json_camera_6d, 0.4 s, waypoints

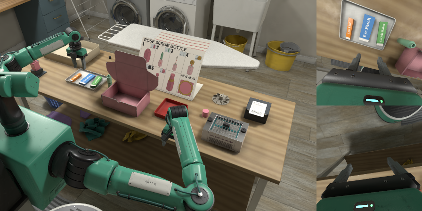R 82 196 1259, 0 76 65, -89 -29 35, 110. L -476 -237 1644, 1 77 64, 94 22 -27, 52. Base. Camera 1045, -1 -76 -65
{"right": {"position": [0.082, 0.196, 1.259], "rotation": [-0.455, 0.577, -0.678, -0.890, -0.291, 0.349], "gripper": 0.110}, "left": {"position": [-0.476, -0.237, 1.644], "rotation": [0.350, -0.604, 0.716, 0.937, 0.220, -0.272], "gripper": 0.052}, "base": [0.000, 0.000, 0.000]}

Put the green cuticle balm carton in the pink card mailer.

{"right": {"position": [0.081, 0.196, 1.259], "rotation": [-0.455, 0.578, -0.677, -0.890, -0.291, 0.350], "gripper": 0.110}, "left": {"position": [-0.403, -0.196, 1.739], "rotation": [0.251, -0.629, 0.736, 0.968, 0.155, -0.199], "gripper": 0.052}, "base": [0.000, 0.000, 0.000]}
